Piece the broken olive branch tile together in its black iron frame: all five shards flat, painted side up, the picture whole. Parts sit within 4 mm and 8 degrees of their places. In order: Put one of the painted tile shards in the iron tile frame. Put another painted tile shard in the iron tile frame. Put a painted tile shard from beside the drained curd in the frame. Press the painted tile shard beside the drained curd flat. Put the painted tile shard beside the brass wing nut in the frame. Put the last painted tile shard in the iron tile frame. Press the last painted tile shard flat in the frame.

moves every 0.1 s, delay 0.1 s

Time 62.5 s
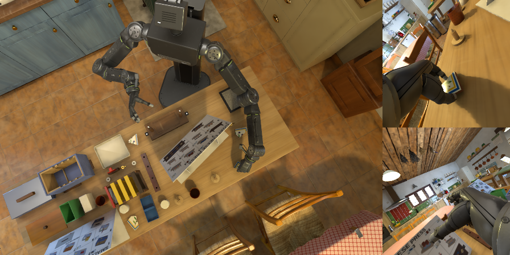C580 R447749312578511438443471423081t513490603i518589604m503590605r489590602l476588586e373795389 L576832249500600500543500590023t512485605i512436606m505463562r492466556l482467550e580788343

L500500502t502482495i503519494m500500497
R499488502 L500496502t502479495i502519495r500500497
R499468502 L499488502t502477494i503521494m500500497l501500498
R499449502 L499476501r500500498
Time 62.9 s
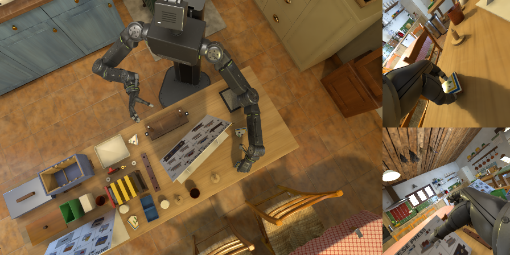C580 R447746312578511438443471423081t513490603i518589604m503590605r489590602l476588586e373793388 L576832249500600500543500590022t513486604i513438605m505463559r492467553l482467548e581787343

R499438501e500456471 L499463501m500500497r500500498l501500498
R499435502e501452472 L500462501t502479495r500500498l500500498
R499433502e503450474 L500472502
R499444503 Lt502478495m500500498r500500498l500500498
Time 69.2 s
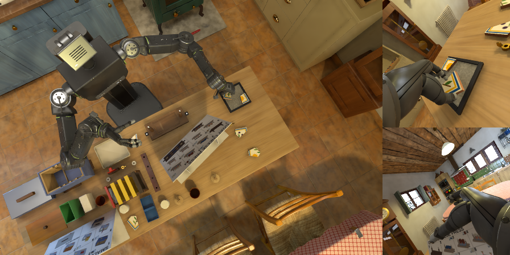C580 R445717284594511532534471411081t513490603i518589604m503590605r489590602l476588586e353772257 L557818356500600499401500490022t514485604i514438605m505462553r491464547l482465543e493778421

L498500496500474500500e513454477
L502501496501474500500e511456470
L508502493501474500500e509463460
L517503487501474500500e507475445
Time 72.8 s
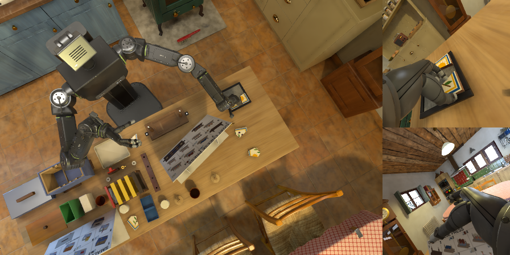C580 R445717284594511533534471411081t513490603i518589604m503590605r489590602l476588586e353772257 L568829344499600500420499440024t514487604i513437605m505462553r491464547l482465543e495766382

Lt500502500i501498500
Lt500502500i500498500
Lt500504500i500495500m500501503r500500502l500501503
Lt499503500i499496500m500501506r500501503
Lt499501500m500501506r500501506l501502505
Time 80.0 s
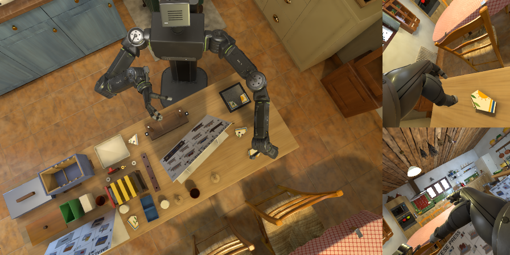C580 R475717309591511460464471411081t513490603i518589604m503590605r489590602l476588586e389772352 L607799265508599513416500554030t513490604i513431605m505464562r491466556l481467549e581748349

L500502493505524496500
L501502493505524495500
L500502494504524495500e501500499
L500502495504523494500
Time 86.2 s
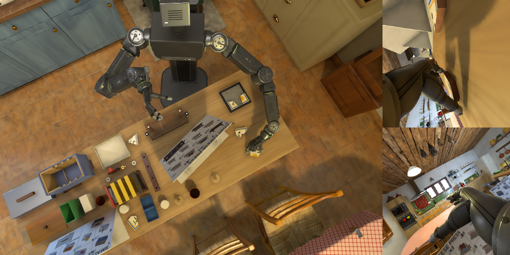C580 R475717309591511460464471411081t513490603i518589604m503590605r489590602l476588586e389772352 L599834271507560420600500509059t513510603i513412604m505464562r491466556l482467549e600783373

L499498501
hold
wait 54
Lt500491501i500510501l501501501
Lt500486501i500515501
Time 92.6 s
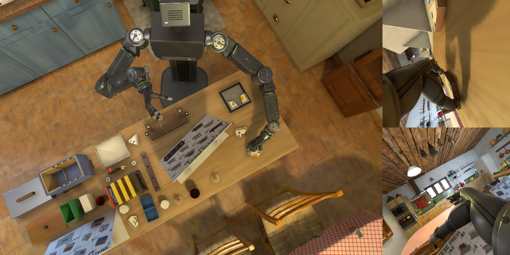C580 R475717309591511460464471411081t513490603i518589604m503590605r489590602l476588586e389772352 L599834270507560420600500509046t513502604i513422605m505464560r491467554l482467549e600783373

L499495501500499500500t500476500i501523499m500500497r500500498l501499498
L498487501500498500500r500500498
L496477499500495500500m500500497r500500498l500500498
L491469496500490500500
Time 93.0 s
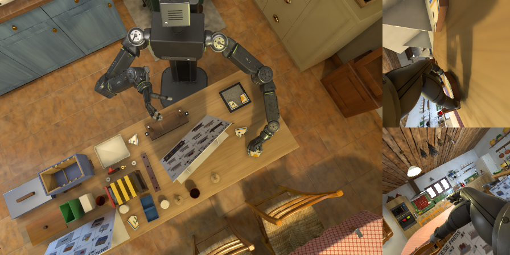C580 R475717309591511460464471411081t513490603i518589604m503590605r489590602l476588586e389772352 L599832270508560421599500510045t512501605i513422605m505463557r492467552l483467547e601782375

L486467492500484500500t501476500m500500498r500500498l500500498
L481471489500479500500m500500498r500500498
L478477487500478500500
L478484487499478500500m500499498r500499498l500499498
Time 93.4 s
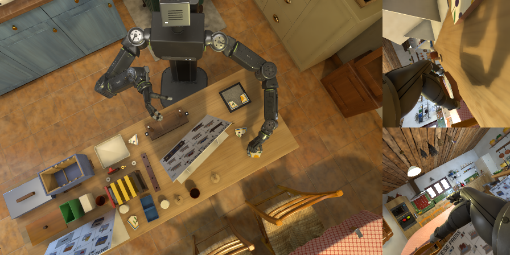C580 R475717309591511460464471411081t513490603i518589604m503590605r489590602l476588586e389772352 L596823267523561424596499528045t512501605i513422605m505463554r492467550l482467545e604775377

L479489487499480500500e497478486
L481493489499482501500e495482485
L481495490499485501500
L483497491499485501500
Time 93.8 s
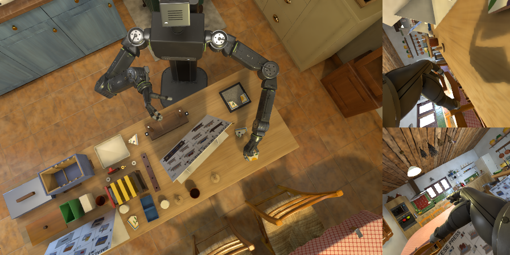C580 R475717309591511460464471411081t513490603i518589604m503590605r489590602l476588586e389772352 L589820263541561432586499551046t512501605i513422605m505462553r492466548l482466543e603769373

L483501490499484500500r500499499l500499500
L484507489499481500500
L488508491499483500500
L494505495498488500500
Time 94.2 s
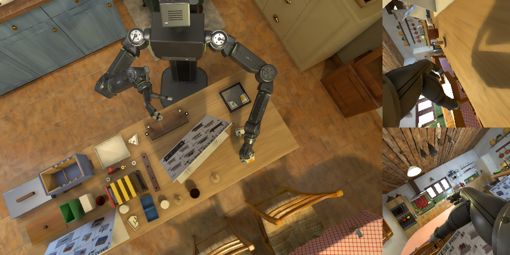C580 R475717309591511460464471411081t513490603i518589604m503590605r489590602l476588586e389772352 L584822259552561441575500566046t512501605i512422605m505462553r492465547l482465543e600775369

hold
Lr500499500
hold
hold
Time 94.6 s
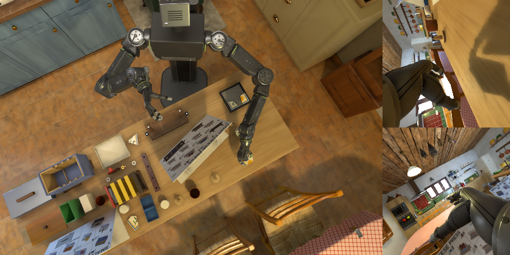C580 R475717309591511460464471411081t513490603i518589604m503590605r489590602l476588586e389772352 L584822259555560443572501570046t512501605i512422605m505462553r492465547l482465543e599777369

hold
B500495505
L499499501 B501488513
B501479523
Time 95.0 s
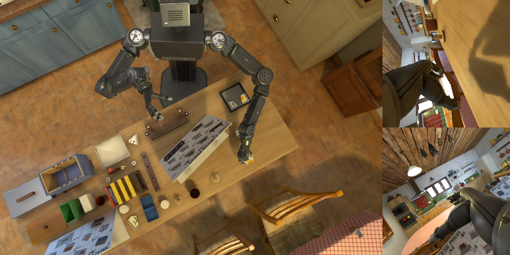C580 R475717309592511462467471410081t513490603i518589604m503590605r489590602l476588586e388772350 L586823261557560444570501572046t512501605i512422605m505462553r492464547l482465543e598777370

B502471531
B503463539
B504457546
B504450554
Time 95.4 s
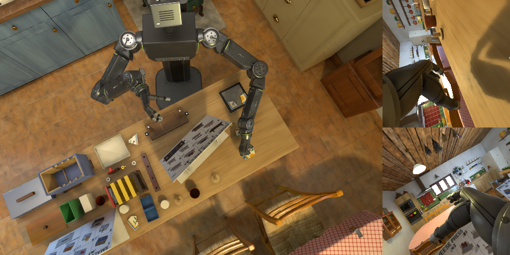C580 R473717307595511472476471407081t513490603i518589604m503590605r489590602l476588586e383772339 L588822271562560450562501578046t512501605i512422605m505462553r492464547l482465543e589777382

B505444560
B506439566
B507436570
B508432574
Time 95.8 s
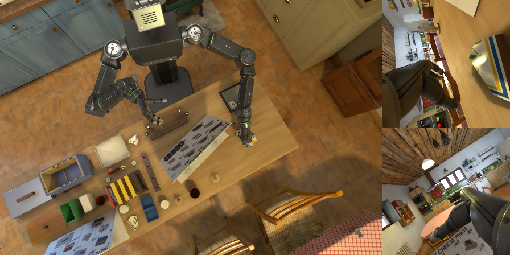C580 R471717305599511493496471404081t513490603i518589604m503590605r489590602l476588586e377772319 L591822295572560465544501590046t512501605i512422605m505462553r492464547l482465543e571777400

B508429576
B508428578
B508428578
B508429578
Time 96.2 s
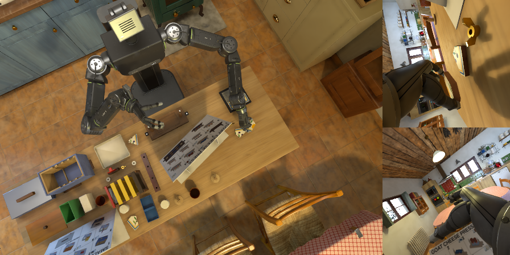C580 R470717301599511513516471406081t513490603i518589604m503590605r489590602l476588586e375772294 L590822316577560480525501597046t512501605i512422605m505462553r492464547l482465543e545777417

B508430576
B507432573
L499499500501500500500 B507436569
B506441564
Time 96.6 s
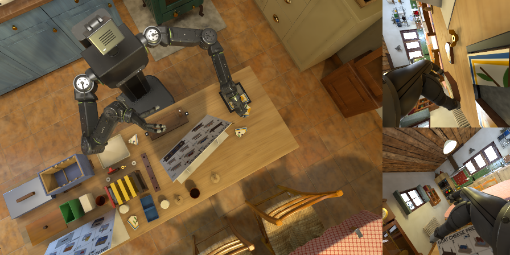C580 R469717297593511536538471412081t513490603i518589604m503590605r489590602l476588586e378772270 L582822340580560499501500600046t512501605i512422605m505462553r492464547l482465543e518777427

B505446559
B504451553
B504458545
B503465537
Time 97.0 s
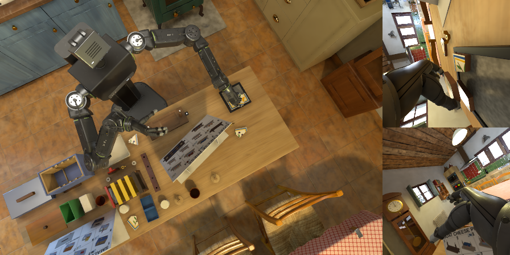C580 R470717295587511548549471418081t513490603i518589604m503590605r489590602l476588586e384772253 L576822353579560510487500599046t512501605i512422605m505462553r492464547l482465543e497777430

B502473529
B501481521
B500490511
hold
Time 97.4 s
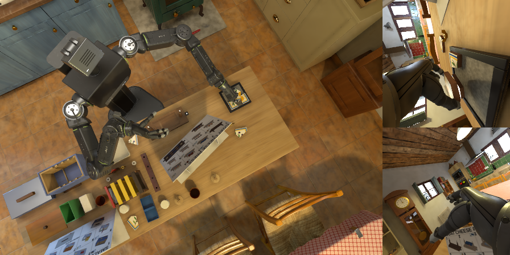C580 R470717294583511554555471422081t513490603i518589604m503590605r489590602l476588586e387772247 L572822358578560516481499598046t512501605i512422605m505462553r492464547l482465543e488777431

hold
hold
hold
hold
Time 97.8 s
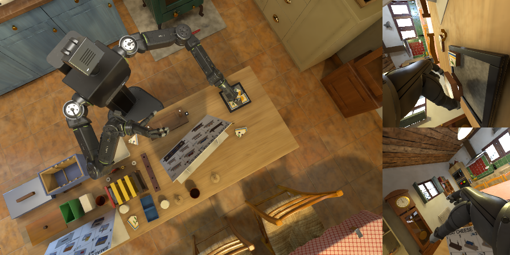C580 R470717295583511554555471422081t513490603i518589604m503590605r489590602l476588586e387772247 L572822359578560515481500598046t512501605i512422605m505462553r492464547l482465543e488777431

hold
hold
hold
L500493499500496500500
L501489498500492500500
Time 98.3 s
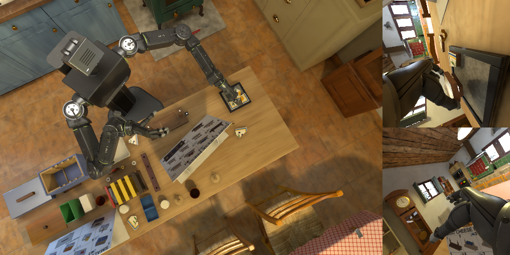C580 R470717295583511554555471422081t513490603i518589604m503590605r489590602l476588586e387772247 L572822359578560516480500598046t512501605i512422605m505462553r492464547l482465543e488777431

L503490495500486499500
L504497494500482499500
L505508493500481499500
L505515495500482499500
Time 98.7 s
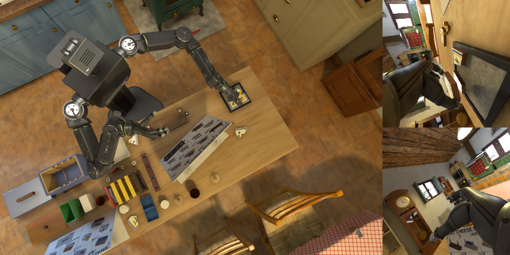C580 R470717294583511554555471421081t513490603i518589604m503590605r489590602l476588586e387772247 L574821358574560529463500593046t512501605i512422605m505462553r492464547l482465543e489780425

L503514496500488499500
L500508498500493500500
hold
hold
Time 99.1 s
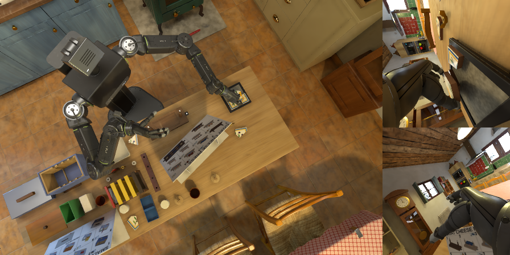C580 R470717294583511554555471422081t513490603i518589604m503590605r489590602l476588586e387772247 L575825357571560537453500588046t512501605i512422605m505462553r492464547l482465543e490783421

hold
hold
L498502492500501499500
L497505486
L497508486499501499500
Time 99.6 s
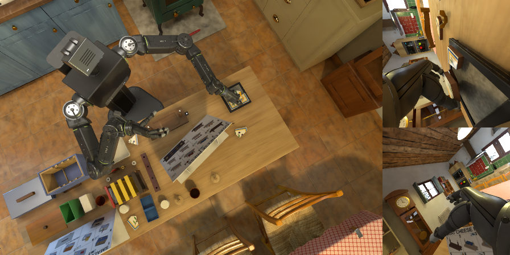C580 R470717295583511554555471422081t513490603i518589604m503590605r489590602l476588586e387772247 L574825356571560537454500589046t512501605i512422605m505462553r492464547l482465543e490783419

L497508490
L499507494
L500506495
L501505496
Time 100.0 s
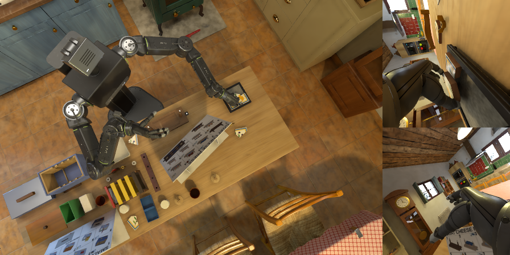C580 R470717294583511554555471422081t513490603i518589604m503590605r489590602l476588586e387772247 L574828352571560536454501589046t512501605i512422605m505462553r492464547l482465543e490785416

L501504498
L500502498
L500501498
L499501498
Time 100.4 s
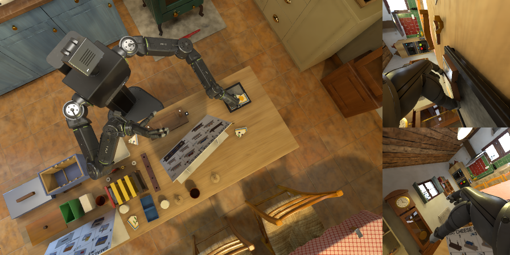C580 R470717294583511554555471422081t513490603i518589604m503590605r489590602l476588586e387772247 L575830351571560536454501589046t512501605i512422605m505462553r492464547l482465543e490786415

L499501499
hold
hold
hold
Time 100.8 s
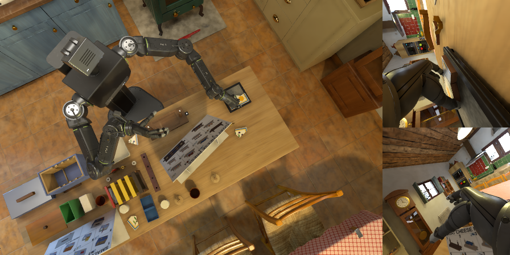C580 R470717294583511554555471422081t513490603i518589604m503590605r489590602l476588586e387772247 L575830351572560536454501589047t512501605i512422605m505462553r492464547l482465543e490786415

hold
Lt500488501i501512501
L499498500t501500500i501500500
Lt500501500i500499500
Lt500501500i500499500
Lt499502500i499498500
Lt500502500i500498500
Lt500503500i500497500
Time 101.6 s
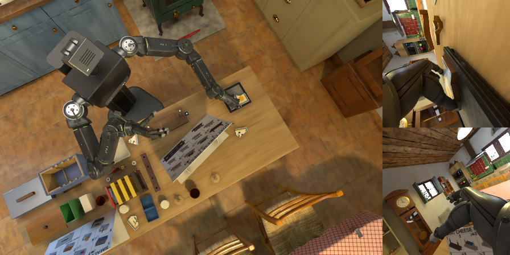C580 R470717294583511554555471422081t513490603i518589604m503590605r489590602l476588586e387772247 L575830351571560536454501589052t512505604i512418605m505462553r492464547l482465543e490786414

Lt500501500i500497500m500501504r500500501l500501502
Rm500499500 Lm500501506r500502505
Ri498500500m500487500r500493501l500499501 Li500499500m500501506r500501504l501502505
Ri497500500m500460488r500468497l501483506 Lm500500505l500500503
Ri496500500m501454471r501447475l505456499 Lt500501500m500500504r500500502l500500503
